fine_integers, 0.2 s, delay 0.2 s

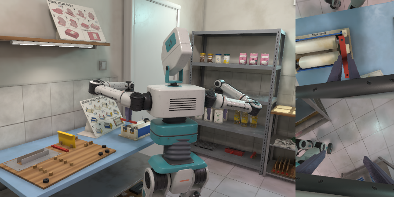R 220 -439 172, 0 0 -100, 0 -100 0, 128. L 427 191 138, -1 0 -100, -56 83 1, 17. Base. Camera -1252 620 635, 93 -32 -19, -32 -95 3
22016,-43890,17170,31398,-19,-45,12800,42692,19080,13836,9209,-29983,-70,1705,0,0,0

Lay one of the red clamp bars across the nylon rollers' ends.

22006,-43895,17163,31411,-21,-46,12800,48433,10733,13764,9358,-29960,45,0,-6,7,1
